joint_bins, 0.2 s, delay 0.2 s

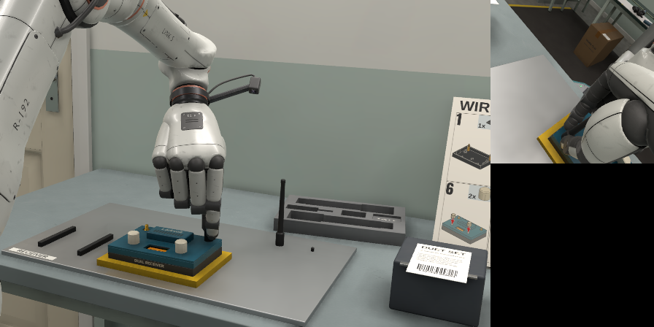R joints 0 34 76 -64 132 116, 578 -88 71, 2 -9 -100, -95 -32 1, 0, tips 17 53 176, 23 82 178, 9 65 89, -15 61 79, -31 60 72. Torso joints 371. Base. Camera -298 -369 396, 94 25 -24, 26 -96 4

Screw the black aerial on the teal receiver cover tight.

134 134 118 131 142 139 0 128 128 128 128 128 128 128 128 128 128 128 128 128 128 128 128 128 128 128
